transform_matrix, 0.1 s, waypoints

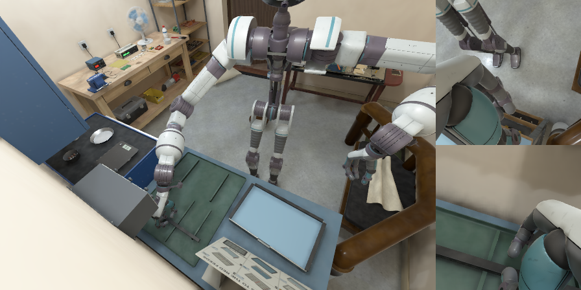R 827 -316 38, 10 26 -96, 97 -25 4, 8, tips 24 38 133, 26 78 136, 9 55 92. L 413 464 209, 39 24 -89, 69 56 46, 25, tips 21 -35 153, 30 -81 155, 6 -81 155. Base. Camera 1038 142 992, -59 -33 -74, -38 92 -10
right matrix: 0.232 0.967 0.102 0.827 0.933 -0.251 0.257 -0.316 0.275 0.036 -0.961 0.038; gripper: 0.008; thumb: 0.024 0.038 0.133; index: 0.026 0.078 0.136; middle: 0.009 0.055 0.092
left matrix: -0.610 0.688 0.393 0.413 0.791 0.562 0.243 0.464 -0.054 0.459 -0.887 0.209; gripper: 0.025; thumb: 0.021 -0.035 0.153; index: 0.030 -0.081 0.155; middle: 0.006 -0.081 0.155
base: 0.000 0.000 0.000

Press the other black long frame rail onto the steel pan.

right matrix: 0.233 0.965 0.118 0.827 0.934 -0.255 0.250 -0.315 0.271 0.052 -0.961 0.037; index: 0.026 0.078 0.135; middle: 0.009 0.054 0.092
left matrix: -0.603 0.694 0.394 0.413 0.796 0.555 0.240 0.463 -0.052 0.458 -0.887 0.209; gripper: 0.024; thumb: 0.022 -0.036 0.153; middle: 0.005 -0.081 0.155
base: 0.001 0.000 0.001
